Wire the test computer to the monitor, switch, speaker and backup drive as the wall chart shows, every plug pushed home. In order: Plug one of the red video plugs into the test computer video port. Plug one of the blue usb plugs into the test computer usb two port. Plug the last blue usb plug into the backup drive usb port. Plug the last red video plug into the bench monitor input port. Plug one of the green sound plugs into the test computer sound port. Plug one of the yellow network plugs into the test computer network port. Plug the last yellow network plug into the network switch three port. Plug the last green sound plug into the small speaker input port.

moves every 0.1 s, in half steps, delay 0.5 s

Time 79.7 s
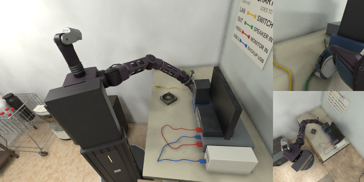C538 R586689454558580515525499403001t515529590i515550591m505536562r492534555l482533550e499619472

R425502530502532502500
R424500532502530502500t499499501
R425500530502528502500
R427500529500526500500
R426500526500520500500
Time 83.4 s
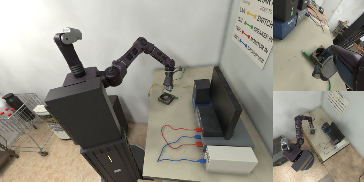C538 R534678457510599494452500412009t514524591i515555592m505536562r492534556l483533550e487590482

hold
R496498499500500500500
hold
R498498500
hold
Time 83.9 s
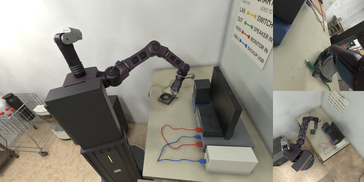C538 R540680446486599510442500419009t514524591i515555592m505536562r492534556l483533550e506593464

R498502500
R498514500
R498528500
R498536500
R500538500
R505526507498494498500
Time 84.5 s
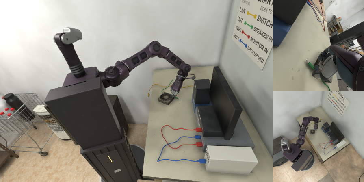C538 R540680446486598510441500419009t514524591i515555592m505536562r492534556l483533550e507593463

R509514516497490495500
R510504522497488493500
R512502525496488491500r500500499
R510502522491488482500
R510504524485488471500
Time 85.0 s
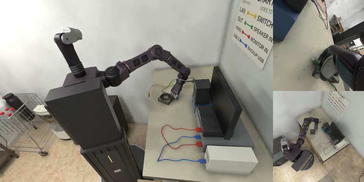C538 R540688446486598510442500419009t514524591i515555592m505536562r492534556l483533550e509598461

R507506526481486462500
R506510530480486455500
R504514531480486453500r500500498
R503516529483486452500
R504504523483486452500r500501500
